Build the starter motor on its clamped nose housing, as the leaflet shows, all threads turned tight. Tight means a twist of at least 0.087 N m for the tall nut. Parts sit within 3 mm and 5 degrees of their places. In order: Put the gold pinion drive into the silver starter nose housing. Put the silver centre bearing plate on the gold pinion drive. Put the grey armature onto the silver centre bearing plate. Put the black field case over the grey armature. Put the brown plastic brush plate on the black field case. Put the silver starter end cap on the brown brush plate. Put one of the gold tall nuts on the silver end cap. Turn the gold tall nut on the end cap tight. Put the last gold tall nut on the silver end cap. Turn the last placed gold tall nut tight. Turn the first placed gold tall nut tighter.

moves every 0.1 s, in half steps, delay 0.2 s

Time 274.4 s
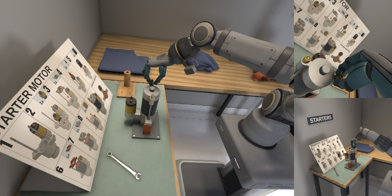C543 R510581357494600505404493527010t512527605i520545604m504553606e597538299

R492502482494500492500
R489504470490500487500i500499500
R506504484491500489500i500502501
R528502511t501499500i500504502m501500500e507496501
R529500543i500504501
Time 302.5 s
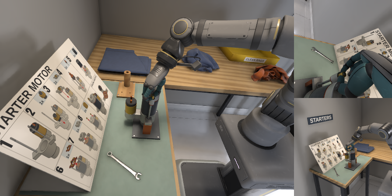C543 R510585339500600500428500431001t514529590i515549592m505537558e595526324

R500500503500502500500m500500497
R500500503500518500500i505479484
R500500503500534500500m500500498
R500500503500546500500
R500500503500548500500
R500500503501550498500i505480484m500501499
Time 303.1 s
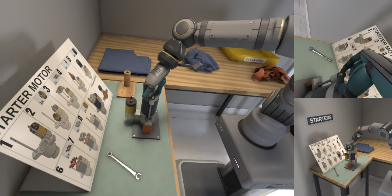C543 R510585339500600500419500441001t513529590i515548592m506537554e599524322

R500500503501546498500e523504464
R500498503500532500500
hold
Rt504518489i504482487
Rt503514492i503486490m500500499
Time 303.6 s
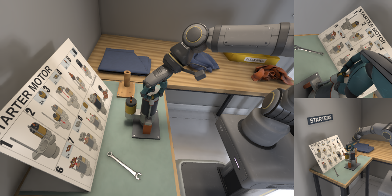C543 R510585339500600500404500470001t514529590i516547592m505538553e603524317

Rt502509495i502489493m500501499
R500500503500504497500t502508496i502490494
R502500501500522497500
R502500501501542498500
R502500501500556500500t502511494i502489492m500499501
